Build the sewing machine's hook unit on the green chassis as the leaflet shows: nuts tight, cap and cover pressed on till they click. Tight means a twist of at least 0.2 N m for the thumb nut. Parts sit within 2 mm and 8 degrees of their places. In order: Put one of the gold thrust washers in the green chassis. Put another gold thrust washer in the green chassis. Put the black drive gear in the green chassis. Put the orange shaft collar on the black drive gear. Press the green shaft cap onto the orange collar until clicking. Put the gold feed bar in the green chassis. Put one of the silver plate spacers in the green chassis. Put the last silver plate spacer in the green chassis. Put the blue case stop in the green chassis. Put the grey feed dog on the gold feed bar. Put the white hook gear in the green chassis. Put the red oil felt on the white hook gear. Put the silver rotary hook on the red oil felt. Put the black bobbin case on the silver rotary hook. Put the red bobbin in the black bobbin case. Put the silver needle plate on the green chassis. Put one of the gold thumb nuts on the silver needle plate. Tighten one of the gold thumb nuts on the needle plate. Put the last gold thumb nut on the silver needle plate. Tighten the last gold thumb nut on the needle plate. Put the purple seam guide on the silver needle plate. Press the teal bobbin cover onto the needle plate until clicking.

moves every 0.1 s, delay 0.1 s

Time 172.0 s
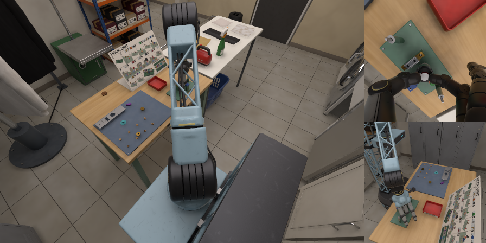C554 R497699490497600502480497598016t500479658i530606670m500517660r470606671e496561396

Ri500512492r500514490
Ri500511493r500512491
Ri500509493r500508494
Ri500506495r500504496
Rr500502498
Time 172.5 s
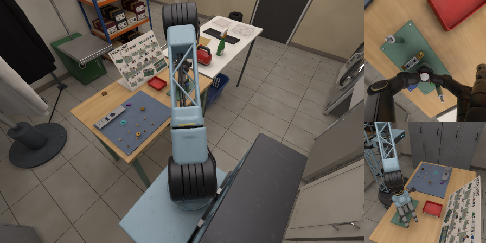C554 R497699490497600502480497598019t500478658i530622660m500520660r470623658e496561396

Ri500502498r500503497
R500498500r500503497
R500489500r500505496
R498479499t500499500m500502500
R490471493500499500500t500495500m500505500
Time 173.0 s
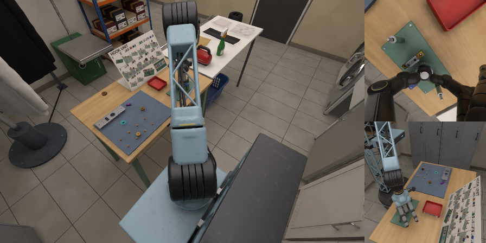C554 R497696490497600502480497598019t500478658i530624657m500520660r470622660e496560395

R479471486500497500500t500492500m500508500
R462480476500495500500t500489500m500510500
R449491468499494500500t500488501m500511501
R444498465499493500500t500491502m500508502
R444499465499492499500
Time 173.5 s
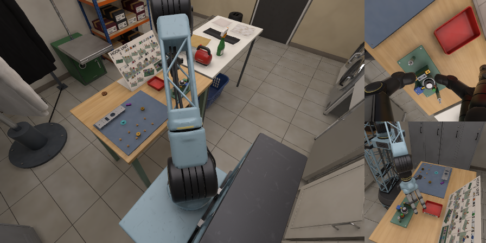C554 R479686479497600502472497596044t500466658i530625657m500532661r470623658e489548387

R444499465499491499500
R444500465499490500500m500501500
R445500465499490500500
R445500465499490500500
R443499465500489499500
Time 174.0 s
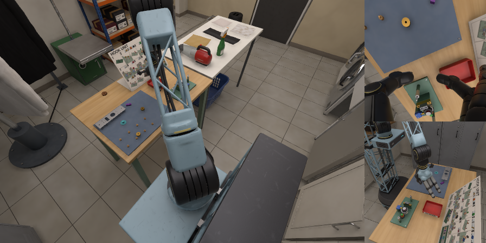C554 R449686460498600501456498590051t500462660i530625657m500536662r470623658e475541377

R444500465500489499500
R445500464499489500500
R445499465499489500500
R444499465500489500500
R443500464500490500500
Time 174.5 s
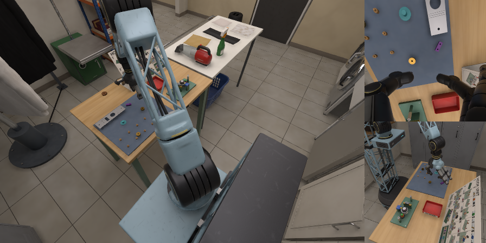C554 R419686442498600500438499579051t500462660i530625657m500536662r470623658e461538368

R445502465500490499500
R445504466500491499500
R445510466499492500500e474509492
R449517467499492500500e474513495
R460527475500493500500e474518499
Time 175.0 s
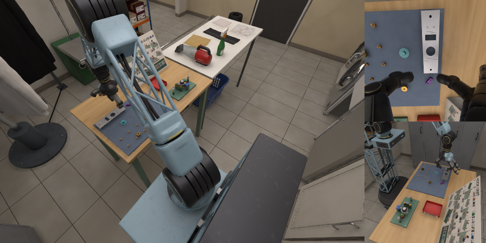C554 R389689423500600500426500567051t500462660i530625657m500536662r470623658e446540361

R471532482500495500500
R484531489
R494524496500498501500
R499513499
R500505500
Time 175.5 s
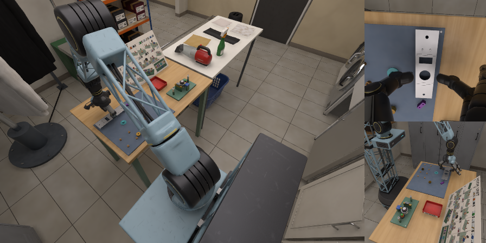C554 R378704416500600499421501562051t500462660i530625657m500536662r470623658e435549362

hold
hold
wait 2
R501504500
R501509501
R500512501
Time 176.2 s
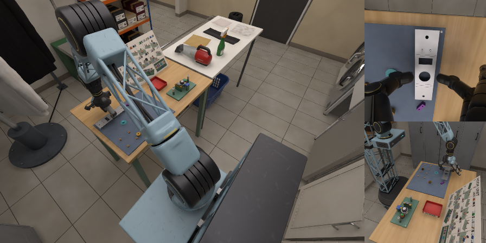C554 R378705416500600500421500562051t500462660i530625657m500536662r470623658e435550363

R499510500
R500508499
R500505500
R501503500
hold
